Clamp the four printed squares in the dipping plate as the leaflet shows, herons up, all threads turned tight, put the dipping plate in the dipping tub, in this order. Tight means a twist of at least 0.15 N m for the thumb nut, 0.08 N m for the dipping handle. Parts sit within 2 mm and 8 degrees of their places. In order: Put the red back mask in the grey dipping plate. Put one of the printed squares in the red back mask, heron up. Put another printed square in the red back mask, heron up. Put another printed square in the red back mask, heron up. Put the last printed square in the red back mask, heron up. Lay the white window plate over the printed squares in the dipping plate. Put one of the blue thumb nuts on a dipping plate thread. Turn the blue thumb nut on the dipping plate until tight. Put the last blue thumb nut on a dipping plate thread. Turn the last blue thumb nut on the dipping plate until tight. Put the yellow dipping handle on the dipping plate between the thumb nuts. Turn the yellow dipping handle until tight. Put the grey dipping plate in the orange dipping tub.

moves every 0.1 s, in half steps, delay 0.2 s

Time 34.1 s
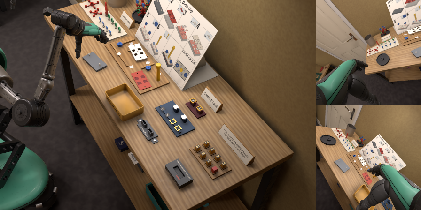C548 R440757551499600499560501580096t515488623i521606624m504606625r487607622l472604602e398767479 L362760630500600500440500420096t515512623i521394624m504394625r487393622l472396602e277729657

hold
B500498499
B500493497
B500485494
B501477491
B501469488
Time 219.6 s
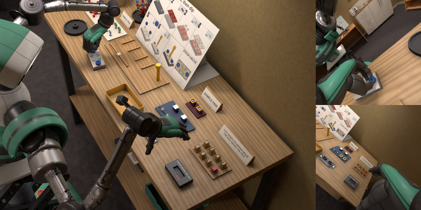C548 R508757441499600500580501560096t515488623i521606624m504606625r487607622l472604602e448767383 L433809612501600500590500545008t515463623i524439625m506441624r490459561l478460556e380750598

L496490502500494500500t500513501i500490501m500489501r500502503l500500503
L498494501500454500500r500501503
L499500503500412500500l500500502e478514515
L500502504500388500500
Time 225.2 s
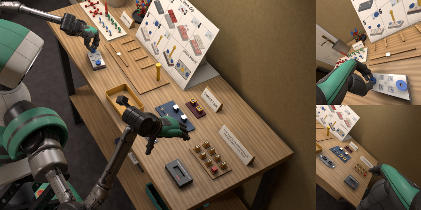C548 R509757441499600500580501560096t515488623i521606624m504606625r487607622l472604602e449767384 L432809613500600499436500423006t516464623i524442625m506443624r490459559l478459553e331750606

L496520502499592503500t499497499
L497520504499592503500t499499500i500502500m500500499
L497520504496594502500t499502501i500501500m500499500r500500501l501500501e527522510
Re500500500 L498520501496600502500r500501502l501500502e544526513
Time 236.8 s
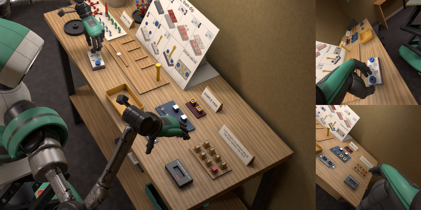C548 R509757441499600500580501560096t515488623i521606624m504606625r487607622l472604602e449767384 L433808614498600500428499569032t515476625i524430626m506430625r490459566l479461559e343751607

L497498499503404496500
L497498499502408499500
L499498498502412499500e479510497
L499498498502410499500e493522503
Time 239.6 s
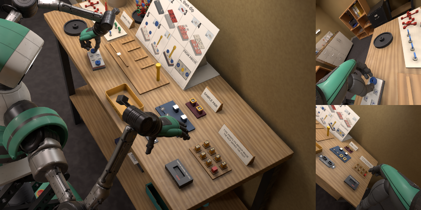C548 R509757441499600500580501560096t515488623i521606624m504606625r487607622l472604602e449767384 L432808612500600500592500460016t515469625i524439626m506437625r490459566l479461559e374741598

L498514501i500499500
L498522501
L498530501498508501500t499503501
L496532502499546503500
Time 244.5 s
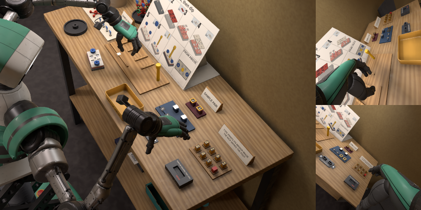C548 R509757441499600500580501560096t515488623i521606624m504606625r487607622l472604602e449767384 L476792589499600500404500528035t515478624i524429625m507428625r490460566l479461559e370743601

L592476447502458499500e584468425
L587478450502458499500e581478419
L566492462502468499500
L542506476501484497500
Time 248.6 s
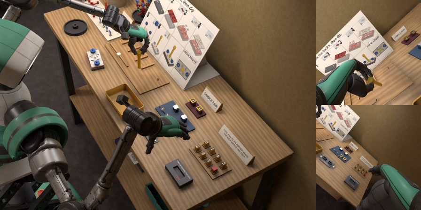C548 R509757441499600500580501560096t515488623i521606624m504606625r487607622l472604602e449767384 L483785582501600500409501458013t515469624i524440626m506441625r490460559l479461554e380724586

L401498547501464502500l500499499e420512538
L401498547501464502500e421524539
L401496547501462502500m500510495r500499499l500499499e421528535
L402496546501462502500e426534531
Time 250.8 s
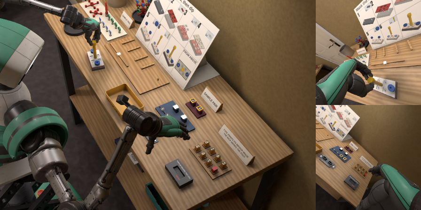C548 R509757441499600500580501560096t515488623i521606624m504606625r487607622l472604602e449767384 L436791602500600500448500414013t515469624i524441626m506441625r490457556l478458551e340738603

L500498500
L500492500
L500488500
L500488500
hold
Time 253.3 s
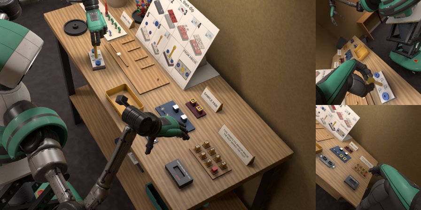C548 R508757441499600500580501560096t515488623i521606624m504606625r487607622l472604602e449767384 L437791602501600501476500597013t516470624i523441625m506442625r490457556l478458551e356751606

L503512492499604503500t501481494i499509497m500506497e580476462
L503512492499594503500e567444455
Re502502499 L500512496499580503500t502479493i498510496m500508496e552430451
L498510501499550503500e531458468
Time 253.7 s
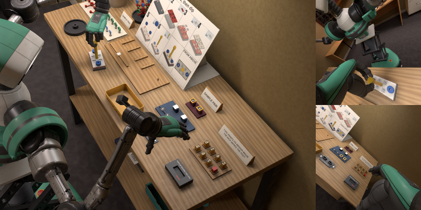C548 R509757441499600500580501560096t515488623i521606624m504606625r487607622l472604602e449767384 L438791601501600500549499587013t516470624i524441625m506442624r490457556l478458551e374748601

L498510501e513482485
Lt500477492i498511496e502502499
Lt500476491i498512496m499509496
hold
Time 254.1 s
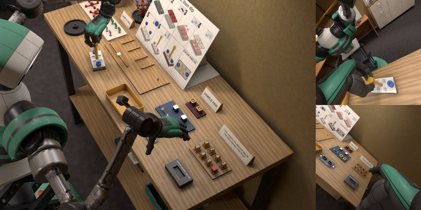C548 R509757441499600500580501560096t515488623i521606624m504606625r487607622l472604602e449768384 L438791601501600500578499563013t517470624i524441625m506442624r490457556l478458551e381738594

Lt501482494i498509497m500507497
L500502500t501494499i499503499m501502499e502494495
L500492500t500501500i500499500m501499500e505480487
L500478500t500501500i500499500m500499500e508470481
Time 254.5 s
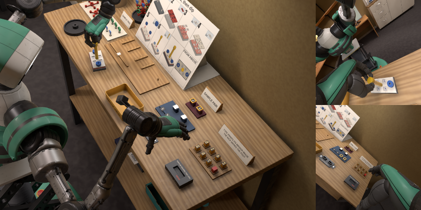C548 R509757441499600500580501560096t515488623i521606624m504606625r487607622l472604602e449768384 L438791601501600500577499563013t516469624i524441625m506442624r490457556l478458551e381739594

L500468500500494500500t500501500i500498500m500498500e504468480
L500476500500456500500t500502500i500498500m500498500e482498509
L504492503502412499500t500507500i500492500m500491500r500502503l500501501e456530543
L502504508500388500500t499507500i500490500m500489501r500503504l501502505e427548561
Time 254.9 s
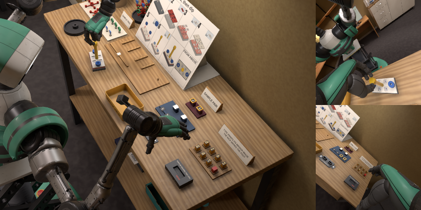C548 R509757442499600500580501560096t515488623i521606624m504606625r487607622l472604602e449767384 L438788601500600500577500564016t516471624i524439625m506440624r490457556l478458551e382734591

L501502511500382500500r500502506l500501504e404546559
L497498508502382499500l500501503e392532549
L497496504502382499500l500500502
L498496501501382497500r500500502
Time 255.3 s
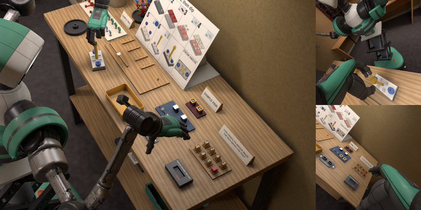C548 R509757442499600500580501560096t515488623i521606624m504606625r487607622l472604602e449767384 L438787602500600500518500598033t515478624i524429625m506430625r490460561l478460555e369740600

L497498504501382497500r500500502l501500502
L495498504501382497500r500500502
L495498503501382497500r500500502l500500502
L496498500501390497500e425488487
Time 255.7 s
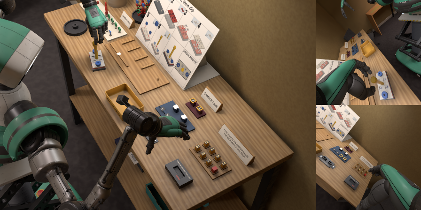C548 R509757441499600500580501560096t515488623i521606624m504606625r487607622l472604602e449768384 L438787603499600501440499580035t515479624i524428625m506429625r490460564l478460557e346743605

L497498499501398497500l500500501
L497498499502402499500e470496492
L497498499502402499500e487512502
L497498499502400499500e507510506
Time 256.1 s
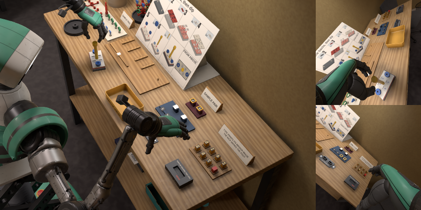C548 R509757441499600500580501560096t515488623i521606624m504606625r487607622l472604602e449767384 L437787603499600500401500514035t515479624i524428625m506429625r490460566l478460559e331741603

L497498499502392499500
L498498496502386499500
L500498496502382499500
L500498496502382499500
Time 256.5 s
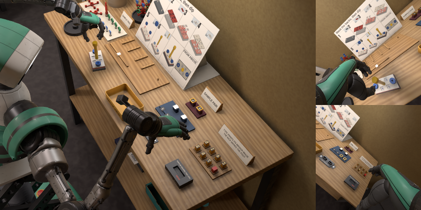C548 R509757442499600500580501560096t515488623i521606624m504606625r487607622l472604602e449767384 L436787603500600499416499446035t515479624i524428625m506429625r490460566l478461559e331742604

L500500496503382501500e609452477
L499500494501382502500e612450465
L501502493501382502500
L501500493501382502500e603484465
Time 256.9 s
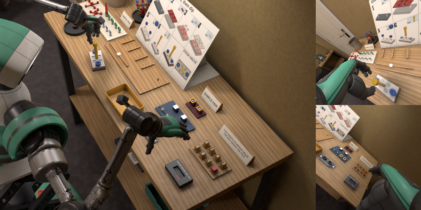C548 R509757441499600500580501560096t515488623i521606624m504606625r487607622l472604602e449767384 L436786602502600500482500402035t515479624i524428625m506429625r490460566l478461559e349732601

L501502493500384504500e595484457
L502500495499384503500e583488456
Re496496497 L503498496501384502500e573494459
L503500496500398500500
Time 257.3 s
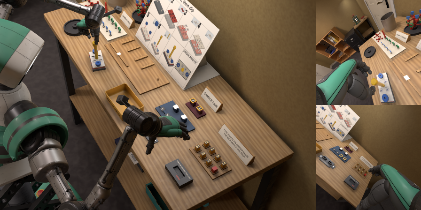C548 R509757441499600500580501560096t515488623i521606624m504606625r487607622l472604602e449768384 L436787601501600500561500421035t515479624i524428625m506429625r490460566l478461559e369727593

L502498499500438500500
hold
hold
hold
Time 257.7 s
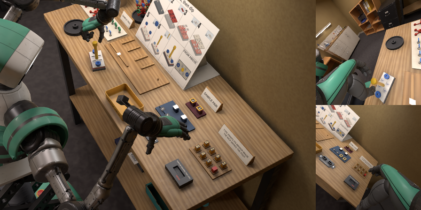C548 R509757441499600500580501560096t515488623i521606624m504606625r487607622l472604602e449767384 L437786601500600500597500476035t515479624i524428625m506429625r490460566l478461559e380728588

L500508500t500497500i499504500m500504500
L503516501t500491500i499510500m500510500e505502497
L501524502t500489500i500512500m500511500e505502497
L500522500t500490500i500506500m500506500e504504500
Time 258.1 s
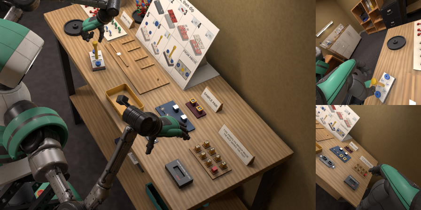C548 R509757441499600500580501560096t515488623i521606624m504606625r487607622l472604602e449767384 L437787601500600500597500477034t515478624i524429625m506429625r490460566l478461559e380728588

Lt500497500i500504500m500503500
L499506498t500497499i499504499m500503499
Lt501486495i498509496m500507496r500499498l501500498
Lt503477491i498513495m499511495r500500497
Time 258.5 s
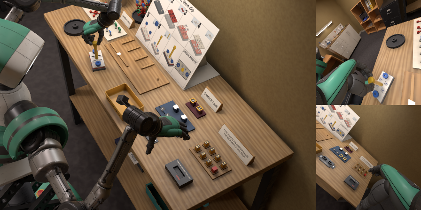C548 R509757441499600500580501560096t515488623i521606624m504606625r487607622l472604602e449767384 L437791601500600500597500477016t515469625i524438626m506439626r490460566l478461559e381729588

Lr500500497l501500497
Lt503476490i498514495m499510495r500500497
L498506501m500510495r500500497l501500498
L498510501500508500500r500500497l500500498
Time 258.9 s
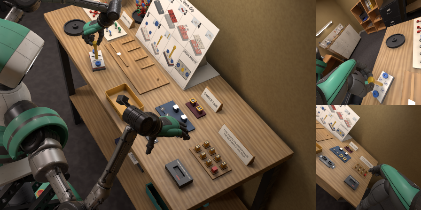C548 R509757441499600500580501560096t515488623i521606624m504606625r487607622l472604602e449767384 L437791601500600500597500477013t515468624i524439625m506441625r490460563l479460557e381729588

L496510502498546501500t502477491m500509496r500500497l500500498
L495510504498588501500
L495508504498612501500t502477492m500508497r500499497l500499498e442472514
L494508507498616501500e425476520
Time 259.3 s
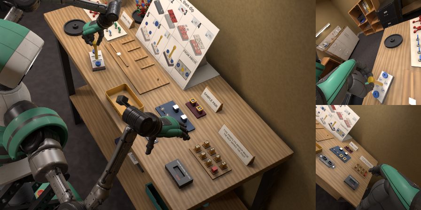C548 R509757441499600500580501560096t515488623i521606624m504606625r487607622l472604602e449767384 L437791601500600500594500466012t516468623i525440625m506442624r490460560l479460554e380728588

L494508507498618501500t502478492i497513495m500507497l500499498e414488528
L494510507497618499500e400518545
L494508507497618499500t502479493i497511496m499506497r500499499l500499499e390552558
L494508510498618501500t502480493e386568554
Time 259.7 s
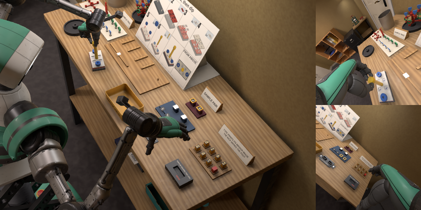C548 R509757441499600500580501560096t515488623i521606624m504606625r487607622l472604602e449767384 L436792602500600500541500409012t515469624i525440625m506442624r490459557l478459552e366723592

L496508511500618500500r499498499e386562536
L497508508500618500500t502479492m500506498
L499510507500616500500t502477492i498513496
L499510507498612501500t502477491i497513495m500507497
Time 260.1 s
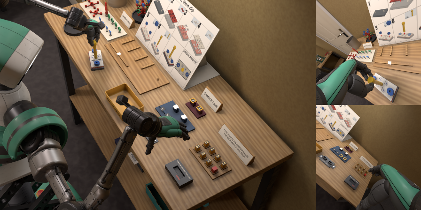C548 R508757441499600500580501560096t515488623i521606624m504606625r487607622l472604602e449767384 L436792603500600499461499408012t515469623i524440625m505443624r490458556l478458551e344734602

L499510507498606501500
L499510507498602501500t502478492
L501510506498600501500i498514495
L501512506497602499500t502477491i498515495e519530511
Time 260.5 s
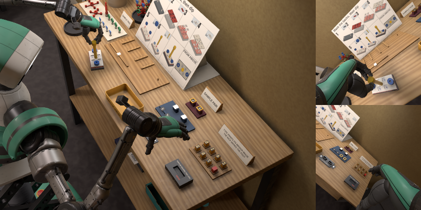C548 R508757441499600500580501560096t515488623i521606624m504606625r487607622l472604602e449767384 L436792603499600500407499463012t515468623i523439625m505442624r490457556l478458551e329745604

L501512506497604499500e540526514
L500512504496610502500
L502512504498616501500
L503512501498618501500
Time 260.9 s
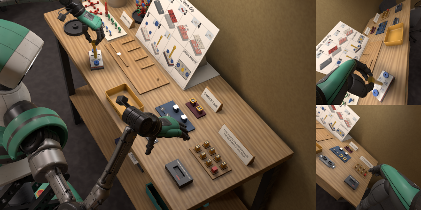C548 R508757441499600500580501560096t515488623i521606624m504606625r487607622l472604602e449767384 L436791603500600500406500533012t516468623i524439625m505442624r490457556l478458551e332750606

L502512499498618501500t501478492e607502498
L500512500497618504500e618498488
L500512500499620503500e616494478
L499512498499620503500e605494470
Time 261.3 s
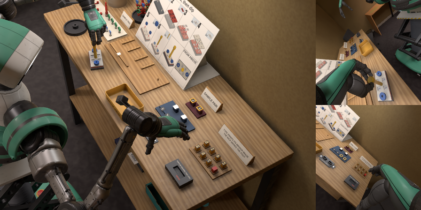C548 R508757441499600500580501560096t515488623i521606624m504606625r487607622l472604602e449767384 L437791603501600500459500591012t515468623i524439625m505442624r490457556l478458551e350752607

L498512496499614503500t502479493i497514495m500506498e595488466
L498512496499602503500e574460460
L499512498499590503500e557432453
L497510499499570503500t503479492i498512495m501505498e542436453
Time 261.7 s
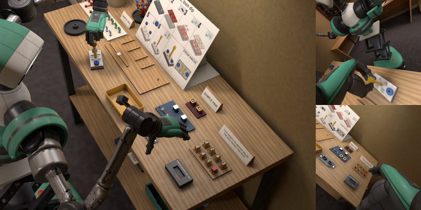C548 R509757441499600500580501560096t515488623i521606624m504606625r487607622l472604602e449767384 L436791603501600500539500592012t514468623i524440625m505442624r490457556l478458551e371750602

L496510500499540503500t503480493e521466475
Le507492492
L499510503t503476492i497513496
L499510503500500500500t503475490i497513495m500506497
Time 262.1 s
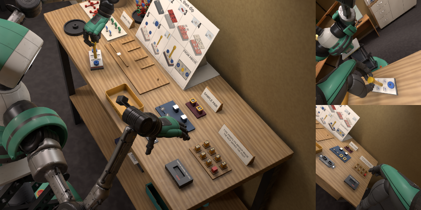C548 R509758441499600500580501560096t515488623i521606624m504606625r487607622l472604602e449767384 L436792602500600500577500564012t515469623i524441625m506443624r490457556l478458551e380738594

L499506503t502485495i498508497m500504498
L499500503t500498499i500502499m500501499e502492495
L499490503t500501500i500499500m500500499e503480488
L498476501t501502500i500499500m500499500e506468480
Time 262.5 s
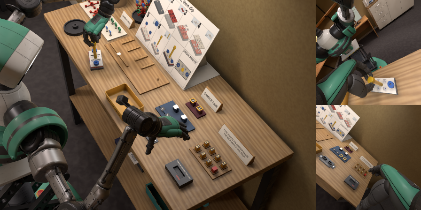C548 R509757441499600500580501560096t515488623i521606624m504606625r487607622l472604602e449767384 L436791602500600500578500563012t514468623i525440625m506441624r490457556l478458551e380738594

L500468500502484499500t501502500i500498500m500498500
L502482499502442499500t500503501i500497500m500495501r500500501l500500501e477512522
L503494505502404499500t500508501i500491500m500489501r500502504l500502504e443536549
L500502509500386500500t500506501i499492501m500490501r500501503l500501503e422546559
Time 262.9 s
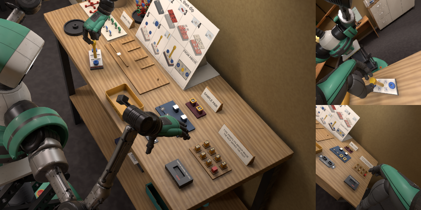C548 R509757441499600500580501560096t515488623i521606624m504606625r487607622l472604602e449767384 L436788603500600500575500566016t515471623i525438625m506440624r490457556l478458551e381733591

L497502508500382500500i499494500r500502506l501502505e401538553
L498500505500382500500l501500503e388534544
L497496504502382499500r500500504l500499503
L497496504502382499500r500500502l500500502
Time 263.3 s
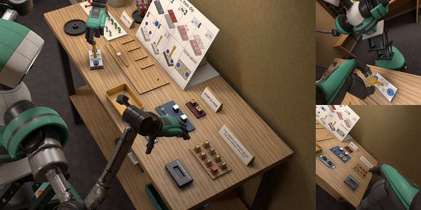C548 R509757442499600500580501560096t515488623i521606624m504606625r487607622l472604602e449767384 L436787604500600500512500599033t514477624i524429625m506429625r490459560l478460555e367741601

L497498504502382499500r500500502
L497500504503382496500r500500502
L496500502503386496500l501500501e406496489
L496498500503394496500
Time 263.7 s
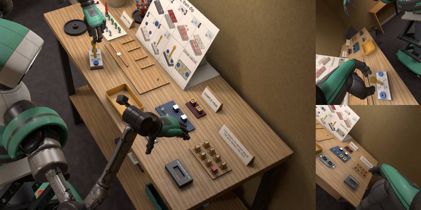C548 R509757441499600500580501560096t515488623i521606624m504606625r487607622l472604602e449767384 L436787605498600500435499576034t514478625i524429625m506429625r490460565l478460558e344743606

L496496500501400497500l501501501
L497496499501402497500e469506495
L497498499502402499500e492512502
L497500499502398499500e516508506
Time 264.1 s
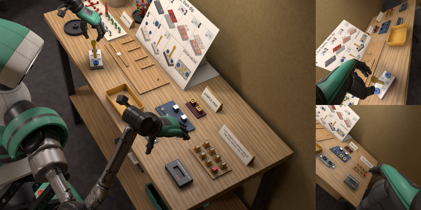C548 R509757441499600500580501560096t515488623i521606624m504606625r487607622l472604602e449767384 L435787605499600500401499510034t514478625i524429625m506429625r490459566l479461559e329742603

L498500496502390499500
L500496496502386499500
L500496496503384501500
L500498496503382501500e601442485
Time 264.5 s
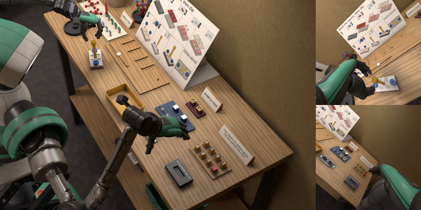C548 R509757442499600500580501560096t515488623i521606624m504606625r487607622l472604602e449767384 L434787604500600499419499442034t514478625i524429625m506429625r490460566l479461560e330743604

L499500494501382502500e611442474
L499502494501382502500e609452468
L500502496501384502500e608470467
L502500495501384502500e601482465
